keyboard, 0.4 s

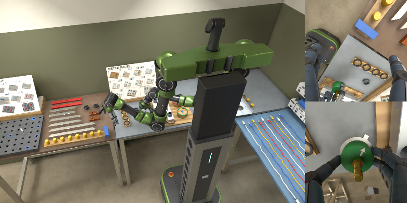R -81 1333 1278, 0 100 0, 99 0 15, 53, tips 0 -34 144, 12 36 146, -12 36 146. L -330 1222 1149, 0 100 0, -67 1 74, 126, tips 0 75 145, 12 -74 147, -12 -74 147. Base. Camera 1423, -1 68 73, 100 2 0

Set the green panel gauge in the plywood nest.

R> d92 r30 w22 q10 x14 thumb 0 -1 1 index 0 1 1 middle 0 1 0
